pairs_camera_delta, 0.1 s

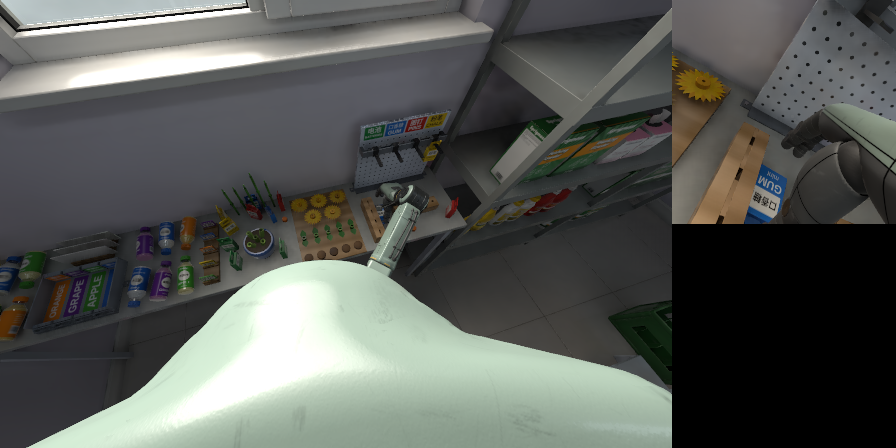R 201 -75 953, -4 48 88, -11 -88 47, 112, tips 19 -10 148, 31 122 150, 9 122 150, -14 49 79. Base. Camera 1679, 0 -50 -87

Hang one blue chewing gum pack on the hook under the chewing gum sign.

position x=-3 y=+4 z=+6 rotation rx=-1.4 ry=+0.2 rz=-3.9 grip=-1 thumb thumb_x=+0 thumb_y=+0 thumb_z=+0 index index_x=+0 index_y=+0 index_z=+0 middle middle_x=+0 middle_y=-1 middle_z=+0 ring ring_x=+0 ring_y=+0 ring_z=+0 | base forward=+0 left=+0 turn_left=+0.0
